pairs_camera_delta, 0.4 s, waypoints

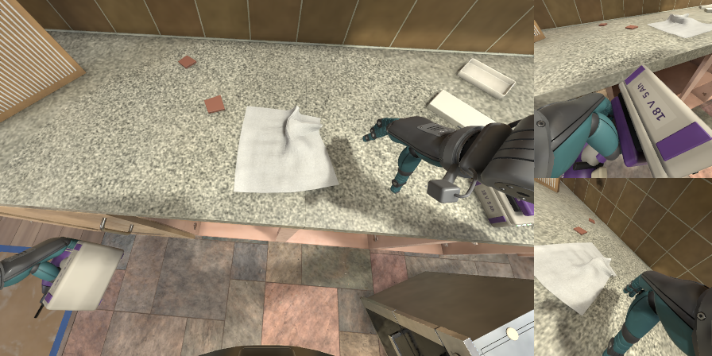R 231 -34 416, 1 37 93, -25 -90 36, 96, tips 15 -12 123, 21 106 124, 4 106 125, -13 107 122. L -423 209 494, 37 59 71, -16 80 -58, 8, tips 13 -36 122, 22 -59 124, 4 -58 124, -13 -65 122. Head 0 69. Camera 1398, 0 -36 -93

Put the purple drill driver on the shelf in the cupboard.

R: position x=-1 y=+0 z=+0 thumb thumb_x=+0 thumb_y=+0 thumb_z=+0 index index_x=+0 index_y=+0 index_z=+0 ring ring_x=+0 ring_y=+0 ring_z=+0 | L: position x=+77 y=+66 z=+124 rotation rx=+0.1 ry=+5.8 rz=+11.8 grip=-7 thumb thumb_x=+5 thumb_y=-24 thumb_z=-10 index index_x=-1 index_y=+14 index_z=-5 middle middle_x=+0 middle_y=+6 middle_z=-3 ring ring_x=+0 ring_y=+6 ring_z=-2
